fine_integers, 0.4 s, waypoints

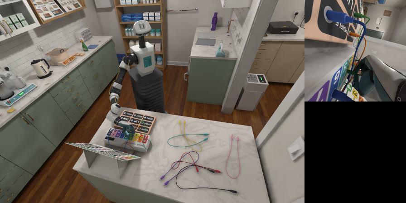R 623 -470 968, 86 -23 -46, 26 97 1, 0, tips 15 39 105, 19 55 109, 7 45 63, -10 43 56, -22 42 51. Base. Camera 1292 -550 1898, -67 30 -68, 48 87 -9
62347,-47028,96768,2717,20349,-1552,0,1485,3931,10468,1850,5472,10932,667,4526,6271,-1034,4271,5606,-2201,4161,5061,0,0,0

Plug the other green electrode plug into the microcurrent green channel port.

62156,-47177,95971,2698,20413,-1615,0,1884,4929,9969,2151,4270,10033,667,4426,6471,-1034,4171,5806,-2144,4121,5080,17,5,-2
